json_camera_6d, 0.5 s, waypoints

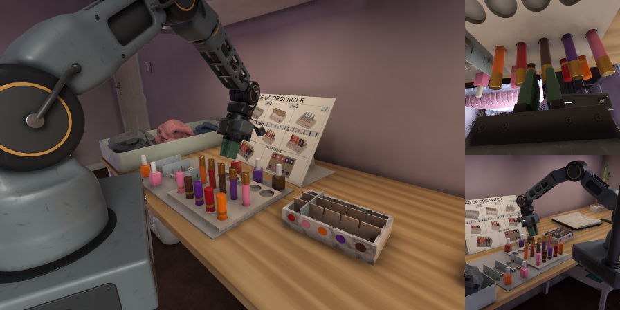R -12 -4 710, -26 97 3, 69 20 -70, 14. Base. Camera 358, -5 -94 -33
{"arm": {"position": [-0.012, -0.004, 0.710], "rotation": [0.679, 0.162, 0.716, 0.688, 0.202, -0.697], "gripper": 0.014}, "base": [0.000, 0.000, 0.000]}

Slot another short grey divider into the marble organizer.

{"arm": {"position": [-0.163, -0.037, 0.827], "rotation": [0.691, 0.164, 0.704, 0.673, 0.210, -0.709], "gripper": 0.014}, "base": [0.000, 0.000, 0.000]}
